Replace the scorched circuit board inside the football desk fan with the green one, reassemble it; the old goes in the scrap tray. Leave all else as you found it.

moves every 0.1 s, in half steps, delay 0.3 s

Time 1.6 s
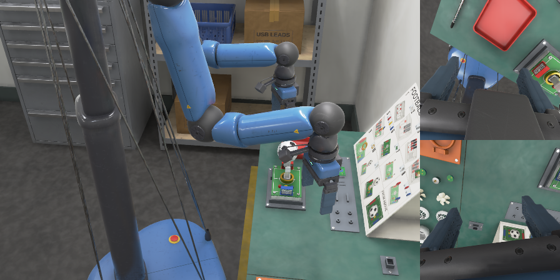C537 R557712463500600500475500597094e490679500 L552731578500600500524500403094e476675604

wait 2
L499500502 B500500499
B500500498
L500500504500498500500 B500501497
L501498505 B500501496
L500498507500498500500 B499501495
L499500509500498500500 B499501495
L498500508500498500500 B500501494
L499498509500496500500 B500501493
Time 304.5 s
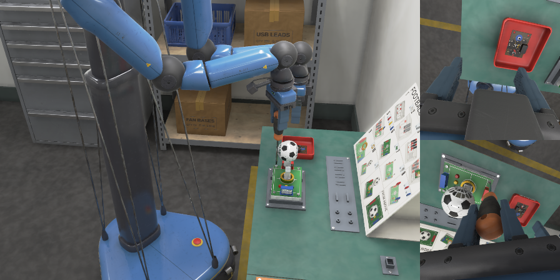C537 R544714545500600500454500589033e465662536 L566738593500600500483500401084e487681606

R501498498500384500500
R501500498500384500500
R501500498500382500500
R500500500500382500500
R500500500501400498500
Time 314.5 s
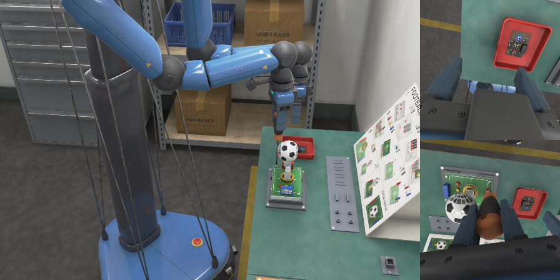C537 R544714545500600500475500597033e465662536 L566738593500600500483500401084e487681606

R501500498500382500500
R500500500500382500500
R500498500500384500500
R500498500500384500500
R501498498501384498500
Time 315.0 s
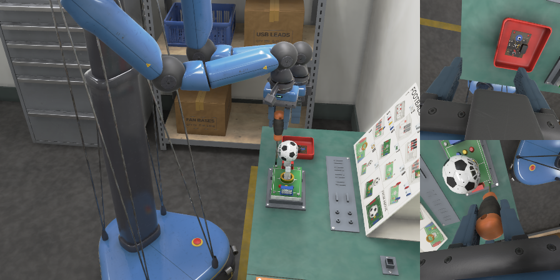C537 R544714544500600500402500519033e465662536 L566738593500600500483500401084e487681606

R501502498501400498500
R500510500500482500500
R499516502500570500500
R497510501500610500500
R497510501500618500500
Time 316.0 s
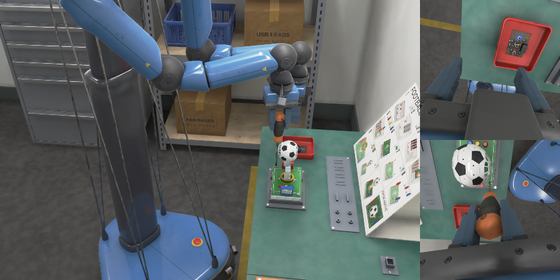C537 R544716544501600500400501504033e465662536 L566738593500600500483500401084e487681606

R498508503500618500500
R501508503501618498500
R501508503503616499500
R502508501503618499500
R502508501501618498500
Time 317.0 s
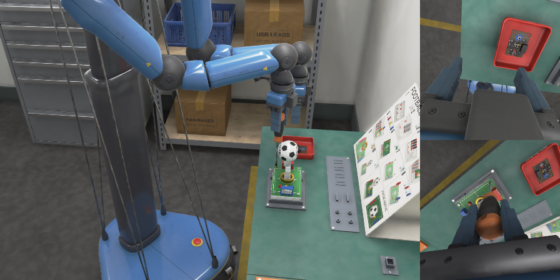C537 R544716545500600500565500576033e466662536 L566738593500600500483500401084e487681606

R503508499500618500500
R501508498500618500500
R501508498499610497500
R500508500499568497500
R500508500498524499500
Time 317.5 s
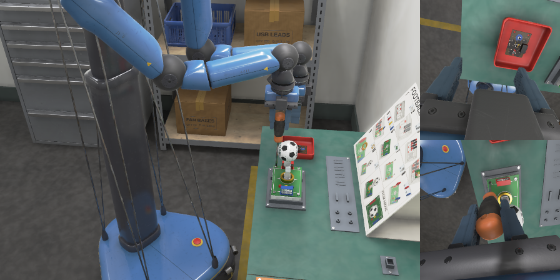C537 R545716545499600500597501474033e466661536 L566738593500600500483500401084e487681606

hold
hold
R501500498501490498500
R501494498501476498500
R500492500501448498500
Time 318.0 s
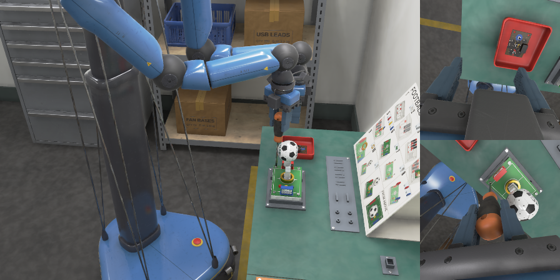C537 R545716545500600500570500429033e466661536 L566738593500600500483500401084e487681606

R500494500501418498500
R497498501500398500500
R499498502498388499500
R499498502500384500500
R499500502500384500500
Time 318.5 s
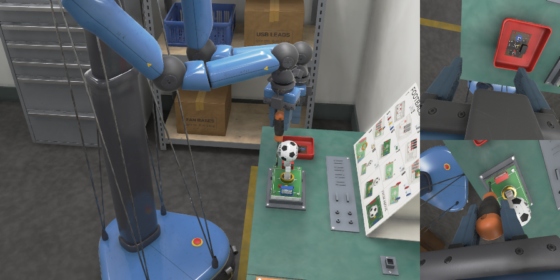C537 R545715545500600501588500453033e465662536 L567738593500600500483500401084e487681606

R497500501500384500500
R497500501500382500500
R497498501500382500500
R498498499500384500500
R498498499500384500500
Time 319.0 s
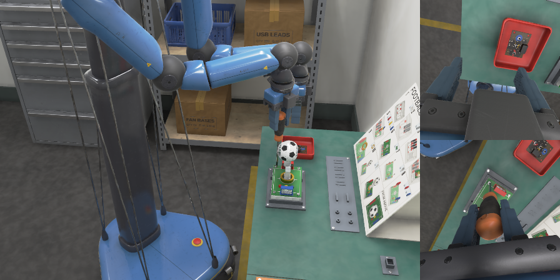C537 R545715545500600500577500564033e465662536 L566738593500600500483500401084e487681606

R498498499500384500500
R498500499500382500500
R499500497500382500500
R501500498500384500500
R500498500500384500500
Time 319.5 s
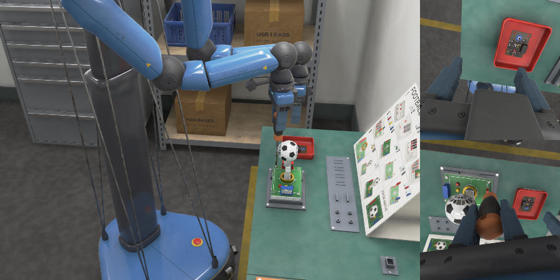C537 R544715545500600500486500599033e465662536 L566738593500600500483500401084e487681606

R500498500501382498500
R501500498501384498500
R501500498500384500500
R501498498500382500500
R500498500500382500500
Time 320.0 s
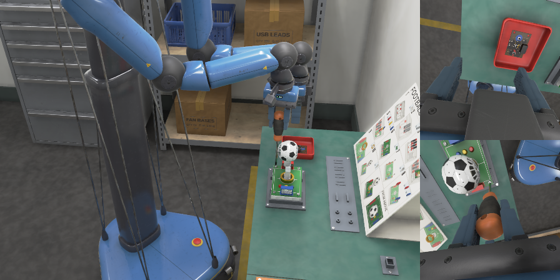C537 R544715545500600500402500520033e465662536 L566738593500600500483500401084e487681606

R500500500500400500500
R500508500500482500500
R500516500500570500500
R497514501500610500500
R496512500500618500500
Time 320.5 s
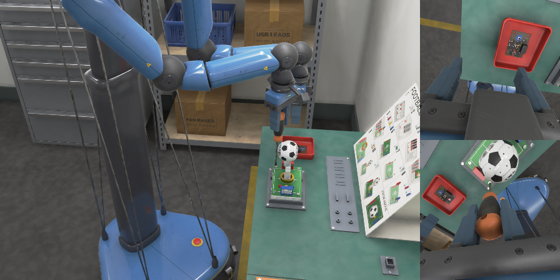C537 R545715544500600500430500429033e465662536 L566738593500600500483500401084e487681606

R497512501500618500500
R497512501500618500500
R499512502500618500500
R499512502502618501500
R499512502502618501500
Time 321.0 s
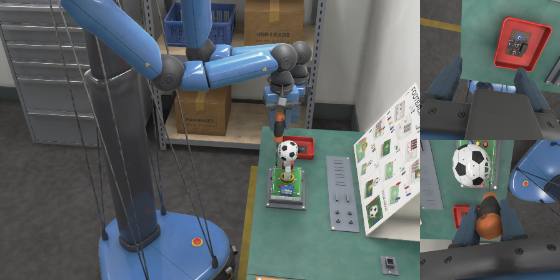C537 R544716544500600500400500504033e465662536 L566738593500600500483500401084e487681606

R498512503501618498500
R498512503501618498500
R501512503501618498500
R502512501503618499500
R502512501503618499500
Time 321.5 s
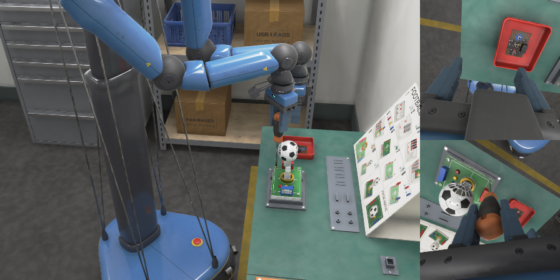C537 R544716545500600499460500592033e465662536 L566738593500600500483500401084e487681606

R502512501501616498500
R502512501501616498500
R502512501501618498500
R502512501501618498500
R503512499501618498500
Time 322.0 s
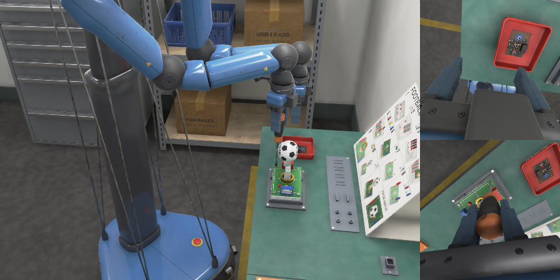C537 R544716545499600500565501576033e466661536 L566738593500600500483500401084e487681606

R501512498501618498500
R501512498498620499500
R501512498498610499500
R501512498499568497500
R499512497501524498500
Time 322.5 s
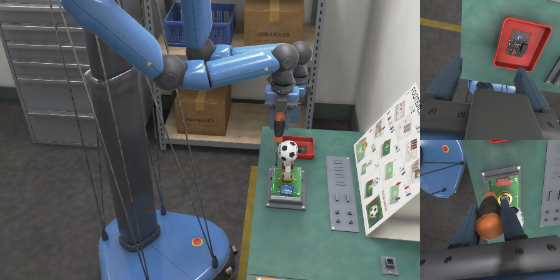C537 R545716545499600500597501474033e466661536 L566738593500600500483500401084e487681606

hold
R500512500
R500510500
R500502500498492499500
R500494500498478499500
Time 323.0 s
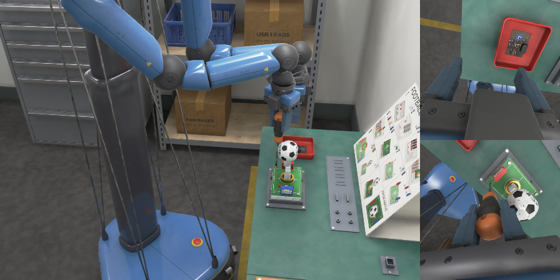C537 R545716545500600501571501429033e466661536 L566738593500600500483500401084e487681606

R500492500500448500500
R500494500501418498500
R497498501501398498500
R496498502500386500500
R499498502500384500500
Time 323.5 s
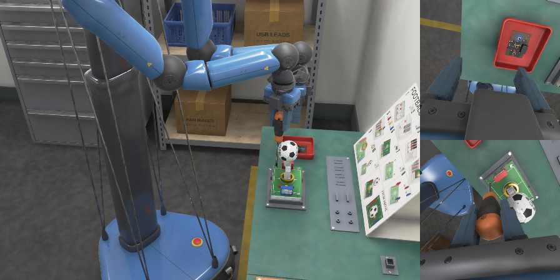C537 R545715545500600500584500445033e466662536 L567738593500600500483500401084e487681606

R499500502500384500500
R499500502500384500500
R497500501500382500500
R498498499500382500500
R498498499500384500500
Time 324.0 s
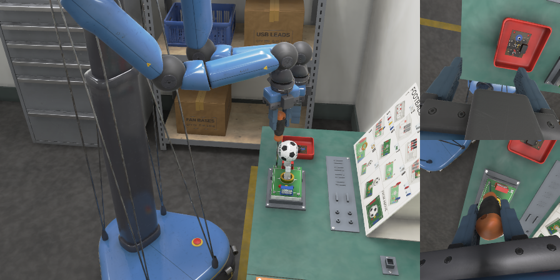C537 R545715545500600500589500546033e465662536 L566738593500600500483500401084e487681606

R498498499500384500500
R498500499500384500500
R498500499500384500500
R499500497500382500500
R499498497500382500500
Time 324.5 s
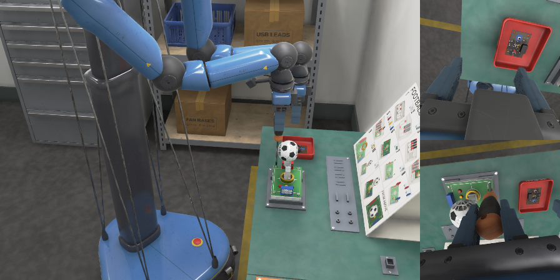C537 R544715545500600500508500600033e465662536 L566738593500600500483500401084e487681606

R500498500501384498500
R500500500501384498500
R501500498500384500500
R501498498500384500500
R501498498500382500500
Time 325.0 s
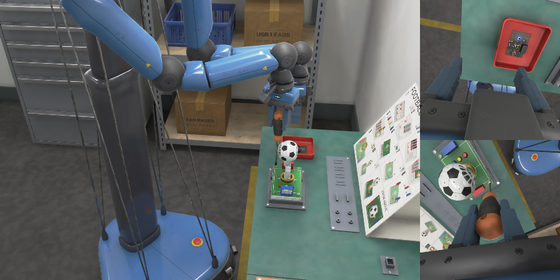C537 R544715545500600500409500541033e465662536 L566738593500600500483500401084e487681606

R500500500500382500500
R502500501500400500500
R500508500501482498500
R498516499501570498500
R497514501500610500500
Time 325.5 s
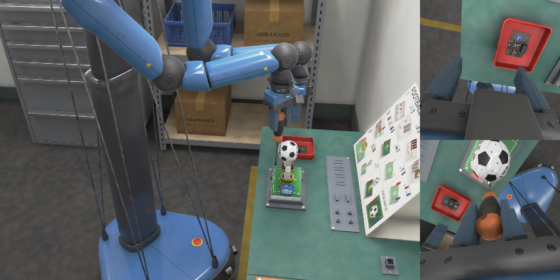C537 R544715544500600500423500436033e465662536 L566738593500600500483500401084e487681606

R497512501499616502500
R497512501500618500500
R497512501502610501500
R497512501502568501500
R499512502502526501500
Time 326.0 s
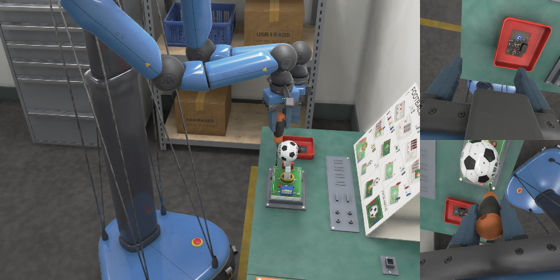C537 R544716544501600500404501471033e465662536 L566738593500600500483500401084e487681606

hold
hold
R497512501500550500500
R496512502500598500500
R499512502502616501500
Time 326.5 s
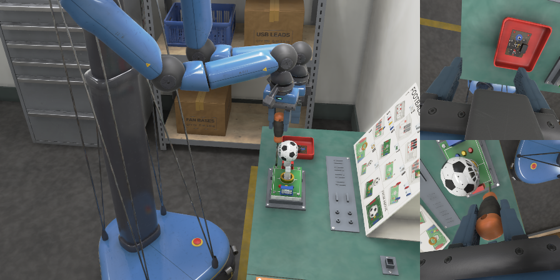C537 R544716544500600500406500534033e465662536 L566738593500600500483500401084e487681606

R499512502502618501500
R499512502503618499500
R499512502501618498500
R501512503500618500500
R501512503500618500500
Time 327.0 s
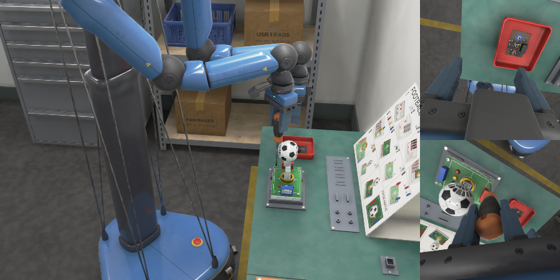C537 R544716545500600500460500592033e465662536 L566738593500600500483500401084e487681606

R502512501501618498500
R502512501501618498500
R502512501501620498500
R501512498501620498500
R501512498501620498500
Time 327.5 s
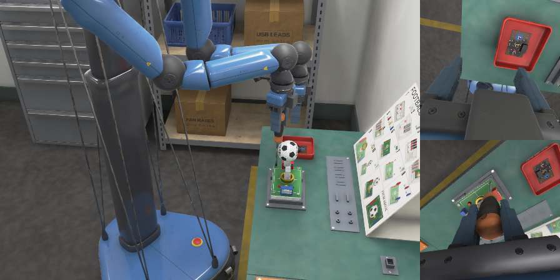C537 R544716545499600499565501576033e466662536 L566738593500600500483500401084e487681606

R501512498501616498500
R503500499500496500500
hold
hold
R500500500
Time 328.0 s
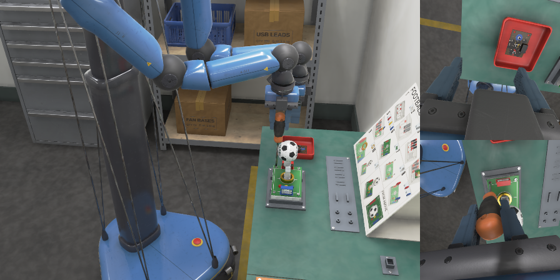C537 R545716545499600500597501478033e466661536 L566738593500600500483500401084e487681606

hold
hold
R500502500499514497500
R497504501499536497500
R497504501499534497500
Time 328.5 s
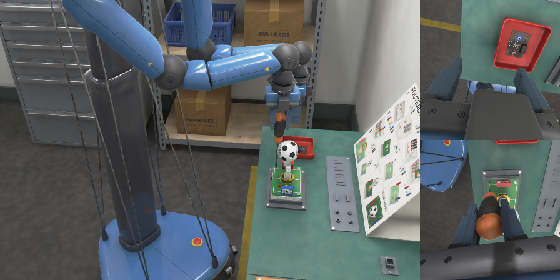C537 R545716545499600500600501499033e466661536 L566738593500600500483500401084e487681606

R500504500499516497500
hold
hold
R500504500501494498500 L496488491496510500497
R500500500500484500500 L493472481489524498500
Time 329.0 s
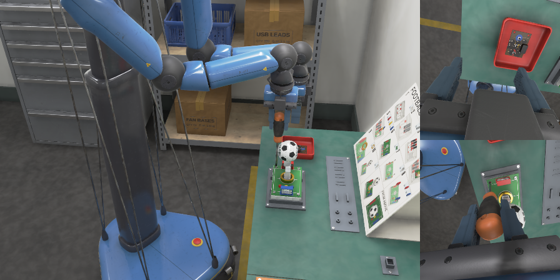C537 R544716545500600500598500481033e465662536 L566738593500600500483500401084e487681606

R500490500 L488458474486536496500
R500476500501496498500 L484448469481542493488
R502462501505496499500 L481444465479546492500
R502454504512496500500 L480442464480548490495
R509458508526494500500 L482442464480548487500
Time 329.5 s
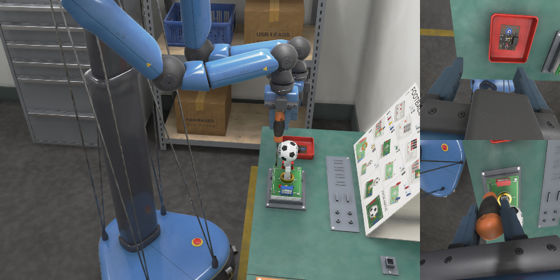C537 R545715545500600500599500488033e465662536 L565733590502600493467494406081e485681606

R514468511541490502500 L482442464480546487495
R518478513550488502500 L482442464481546486500
R520482513551488501500 L482442464480546483495
R520486513550488498500 L482442464479544480500
R518486513550488498500 L482442464480542479495
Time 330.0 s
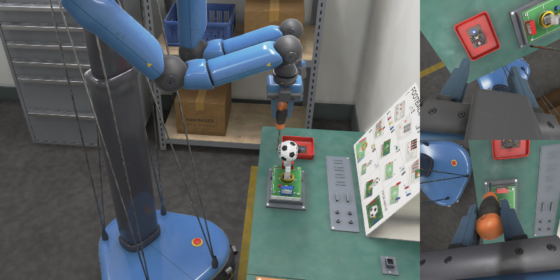C537 R546705547500598520600501494033e468660532 L560716580504596472428484432061e481681607

R516486512550490498500 L481442465481542477500
R517486510547490496500 L482444468481540477497
R515488509541492494500 L486454473486532480500
R510490506533496496500 L489466479491522485500
R505494503517498499500 L495482490494512491500
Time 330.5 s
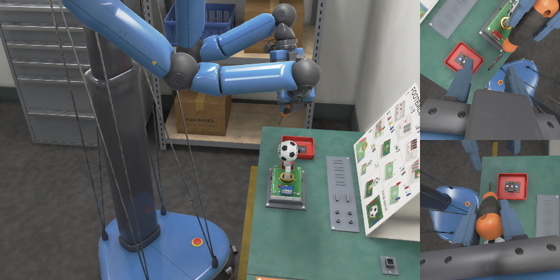C537 R552701550495577563600501506033e475653522 L555700570507588453405492471051e478681607

R502496501 L499494497497504498500
hold
L499500502
hold
hold
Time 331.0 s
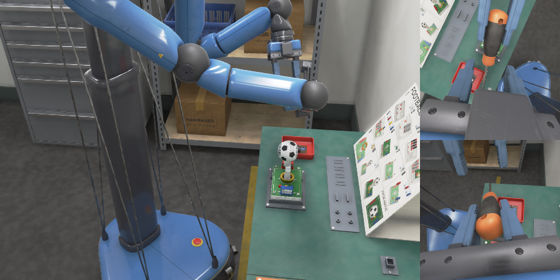C537 R554699552494560580599497511033e481645518 L553692565508583445401502490048e478681607

L501514491
L504530482
L504538474
L502540473
L503538476
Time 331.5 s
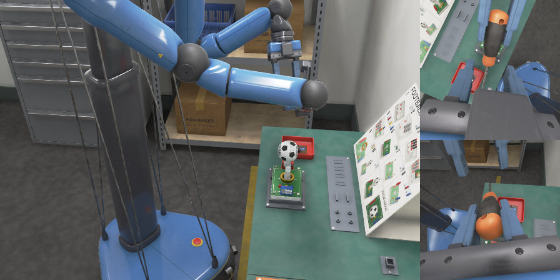C537 R554699552494560580599497511033e481645518 L553694564507583444401502490048e477681607

L502532478
L501520487
L500508496499498502500
hold
L500500500500500500500
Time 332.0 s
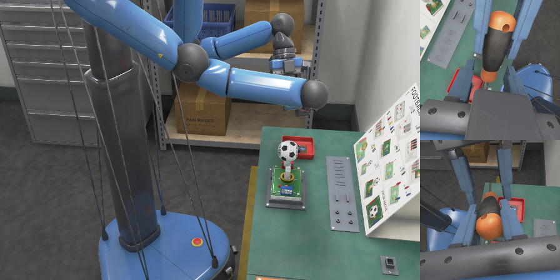C537 R554699552494560579599497511033e481645518 L554704557507583444401502490048e476681609

L500500500500500500460
L500500500500500500460
L498498499500500500460
L498498499500500500460
L500500500501500498470
hold
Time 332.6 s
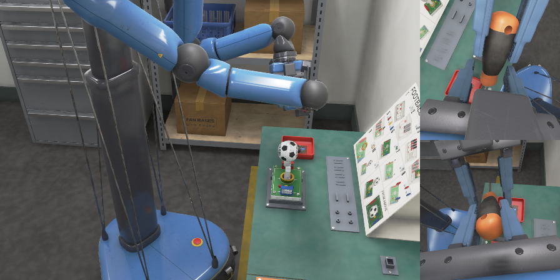C537 R554699552494560579599497511033e481645518 L554705557507583444401501489048e476681609

hold
hold
R499500502500500500519
hold
L500498500500500500500
hold
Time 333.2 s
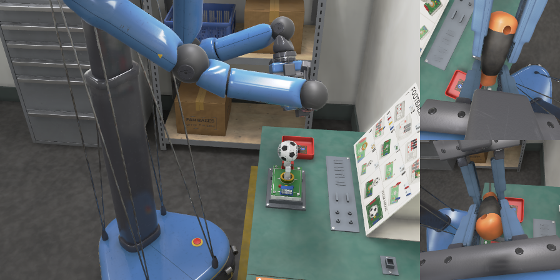C537 R554699552494560580599496510033e481645518 L554705557507583444401501489029e476681609

hold
hold
R500490488
R502474466
R501458444500500500506
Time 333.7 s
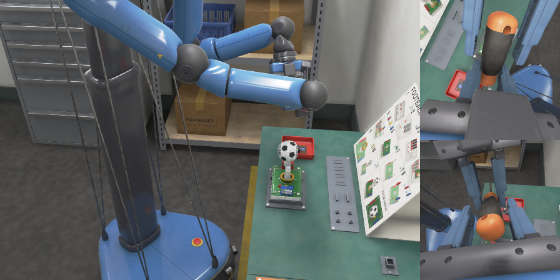C537 R554699552494560580599496510052e481645518 L554705557507583444401501489029e476681609

R497446428
R484452434502500501540 L503508511501492505500
R461472457502500501536 L512524531507480516500
R457488483 L520542552513466524500
R476496497 L527554568517454529500
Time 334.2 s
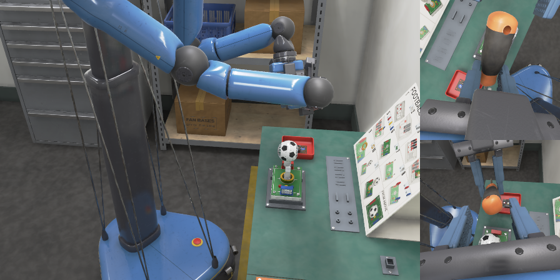C537 R554689539494560580599496510065e481644513 L554705557507583444401501488029e476681609

L530560577520446533500
R501500503499498502500 L533562581521442531500
L534564579522440530500
R500500500500500500500 L532562578523440528500
L531560580523440524500
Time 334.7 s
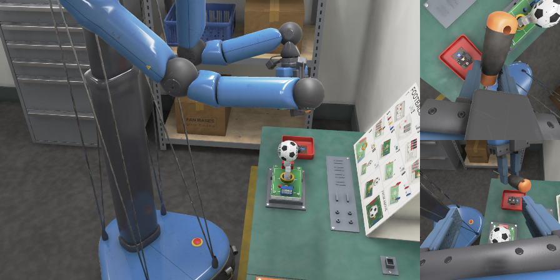C537 R547687535494560580599497510094e474651511 L561719574504591459416480449029e480681607

L531562580524440519500
L533566569523444516500
L537574551519454511500
L538580526513470506500
L538582500
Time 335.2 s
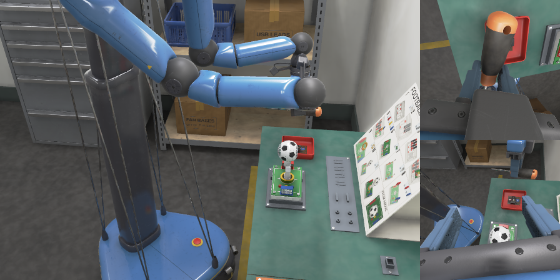C537 R547687535494560580599497510094e475651511 L569737595499598479464480409029e489681606

R500500500 L532572487
L525558485
L517540487
L509518494
L504506498500500500510
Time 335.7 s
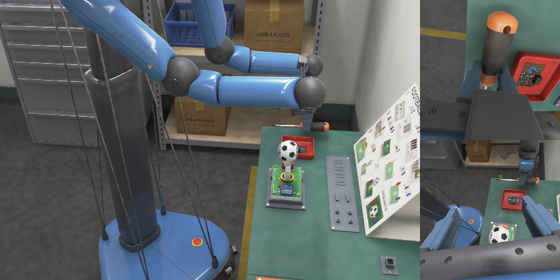C537 R548687535494560580599497510094e475651511 L578757599497599486482486403029e502680606

L503500499500500500509
hold
L500500500
hold
hold
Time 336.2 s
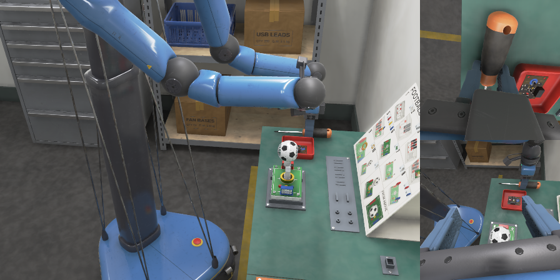C537 R547687535494560580599497510094e475651511 L581763598498599486482486403029e506679606

hold
hold
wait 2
L490476505
L479450511
L469430516
